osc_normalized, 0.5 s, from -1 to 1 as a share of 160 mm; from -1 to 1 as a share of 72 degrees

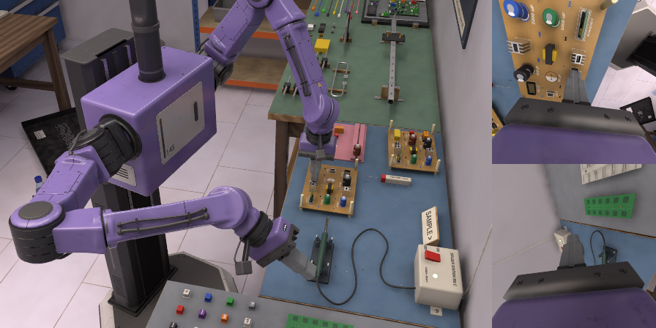R 594 -247 953, 74 21 -64, -62 -17 -77, 0. L 435 176 840, 0 0 -100, -96 -27 0, 0. Base. Camera 835 -920 1748, -39 70 -60, 87 49 -1

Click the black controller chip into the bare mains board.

[0.000, 0.000, 0.000, 0.000, 0.000, 0.000, 1.00, -0.001, 0.000, -0.095, 0.000, 0.000, 0.000, 1.00, 0.000, 0.000, 0.000]
